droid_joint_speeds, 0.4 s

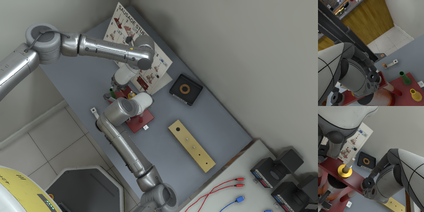R joints 39 16 -62 104 5 -98 80, 583 14 261, 0 0 -100, 99 -13 0, 14, tips 15 30 134, 16 71 136, 7 48 68, -11 47 60. L joints 70 29 -76 70 105 -103 -131, 606 143 260, 0 0 -100, 99 -11 0, 24, tips 15 -30 134, 26 -70 135, 7 -69 135, -11 -46 60. Torso joints 911. Base. Camera 324 -216 1340, 27 15 -95, 65 -76 7

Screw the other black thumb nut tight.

[0.11, 0.44, -0.09, 0.22, 0.56, 0.88, -0.94, 0.83, -0.003, -0.010, 0.000, -0.001, 0.011, 0.001, 0.000, 0.000, 0.000, 0.000, 0.000, 0.000, -0.11, 0.25, 0.14, 0.09, 0.32, 0.54, 0.96, 0.72, 0.000, 0.011, 0.001, 0.000, -0.012, 0.002, 0.000, -0.012, -0.002, 0.000, 0.000, 0.000, 0.002, 0.000, 0.000, 0.000]
